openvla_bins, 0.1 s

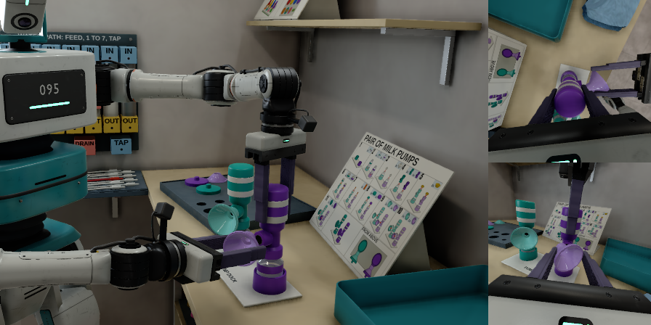R 4 163 1007, 72 -1 69, 68 20 -71, 64. L 59 101 1051, -3 97 23, -71 14 -69, 60. Base. Camera 529, 3 -97 -25

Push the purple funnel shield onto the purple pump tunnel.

126 128 126 128 128 128 121 129 128 130 129 129 126 92 128 128 128
